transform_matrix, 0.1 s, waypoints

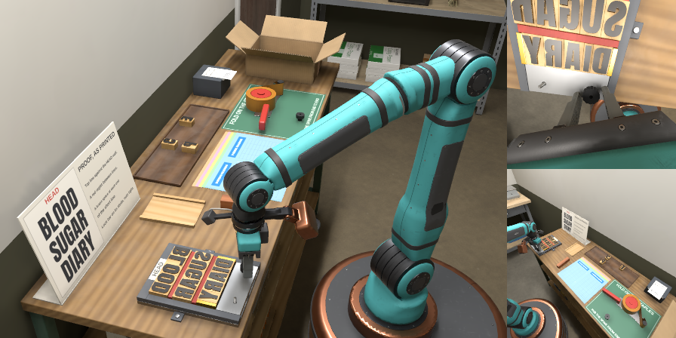R 529 152 49, 0 0 -100, -4 -100 0, 38. Camera 662 1046 942, -13 -81 -57, -99 14 2
matrix: 0.999 -0.037 -0.005 0.529 -0.037 -0.999 -0.001 0.152 -0.005 0.001 -1.000 0.049; gripper: 0.038

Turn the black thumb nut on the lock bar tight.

matrix: 0.999 -0.050 -0.005 0.529 -0.050 -0.999 -0.003 0.152 -0.005 0.003 -1.000 0.050; gripper: 0.015
